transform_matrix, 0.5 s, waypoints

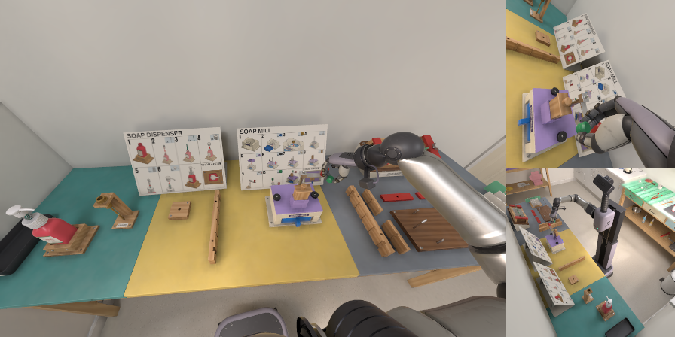R 420 -328 282, 2 -4 -100, 90 44 0, 12, tips 12 27 104, 20 52 105, 5 52 105, -9 36 47. Base. Head -12 46. Camera 129 -19 683, 68 -14 -72, -20 -98 0
matrix: -0.438 0.899 0.016 0.420 0.898 0.438 -0.039 -0.328 -0.042 -0.003 -0.999 0.282; gripper: 0.012; thumb: 0.012 0.027 0.104; index: 0.020 0.052 0.105; middle: 0.005 0.052 0.105; ring: -0.009 0.036 0.047
base: 0.000 0.000 0.000
head: -0.202 0.800

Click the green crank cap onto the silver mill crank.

matrix: -0.603 0.797 0.019 0.485 0.797 0.603 -0.033 -0.268 -0.038 -0.004 -0.999 0.304; gripper: 0.000; thumb: 0.014 0.042 0.099; index: 0.019 0.044 0.103; middle: 0.005 0.045 0.102
